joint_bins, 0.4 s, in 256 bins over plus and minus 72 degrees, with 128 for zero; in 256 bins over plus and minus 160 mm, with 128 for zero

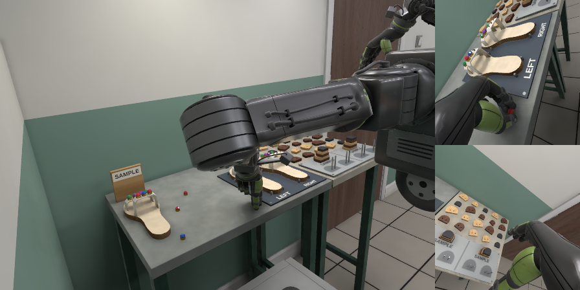R joints 120 69 -79 122 -89 95 -127, 394 -271 350, 0 0 -100, 100 0 0, 96, tips 15 -12 123, 21 106 124, 4 106 125, -13 107 122, -28 104 102. L joints 88 91 -118 128 66 -31 9, 334 297 9, -3 -1 -100, -81 59 2, 7, tips 15 -34 125, 24 -55 126, 6 -57 125, -10 -41 66, -21 -39 60. Torso joints 385. Camera -267 688 424, 86 -40 -30, -44 -90 -7

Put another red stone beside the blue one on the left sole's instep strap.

128 128 128 128 128 128 128 255 128 128 128 128 128 128 128 128 128 128 128 128 128 128 128 130 129 131 129 132 124 126 0 128 126 128 128 130 127 128 130 127 128 128 125 129 128 126 128
